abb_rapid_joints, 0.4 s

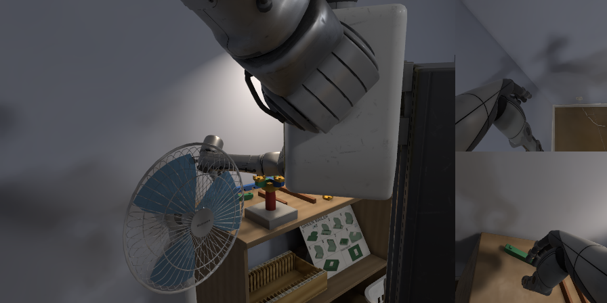R joints 15 33 -3 74 -3 -82 70, 560 -628 101, -10 -3 -99, 32 -95 0, 28, tips 15 29 134, 26 73 136, 7 73 136, -11 43 71. L joints -49 136 71 116 92 -63 63, 599 269 631, 0 0 -100, -100 0 0, 104, tips 9 10 133, 25 -112 135, 6 -113 135, -11 -113 131. Torso joints 888. Base. Camera 8 659 629, 35 -90 -26, -94 -35 -5
T_ROB_R: MoveAbsJ [14.9,33.4,-2.6,74.5,-3.1,-82.3,70.1], vmax, fine, tool0;
T_ROB_R: g_MoveTo 27.8;
T_ROB_R: Set_thumb [15.0,28.7,134.1];
T_ROB_R: Set_index [25.9,72.5,135.5];
T_ROB_R: Set_middle [6.6,72.9,135.5];
T_ROB_R: Set_ring [-10.6,43.1,70.9];
T_ROB_L: MoveAbsJ [-49.1,136.3,70.6,115.9,92.0,-63.0,63.1], vmax, fine, tool0;
T_ROB_L: g_MoveTo 103.7;
T_ROB_L: Set_thumb [8.8,9.9,133.1];
T_ROB_L: Set_index [24.9,-112.5,134.8];
T_ROB_L: Set_middle [6.5,-112.6,135.3];
T_ROB_L: Set_ring [-11.3,-113.3,131.3];
Set_torso [887.7];
Set_base [0.0,0.0,0.0];

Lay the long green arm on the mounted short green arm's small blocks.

T_ROB_R: MoveAbsJ [17.7,37.8,-5.2,62.9,1.2,-70.8,60.9], vmax, fine, tool0;
T_ROB_R: g_MoveTo 28.6;
T_ROB_R: Set_thumb [15.1,28.3,134.1];
T_ROB_R: Set_index [25.9,73.1,135.5];
T_ROB_R: Set_middle [6.4,73.2,135.5];
T_ROB_R: Set_ring [-10.6,43.1,71.0];
T_ROB_L: MoveAbsJ [-49.2,136.3,70.6,115.9,91.9,-62.9,63.1], vmax, fine, tool0;
Set_base [0.1,0.0,0.0];
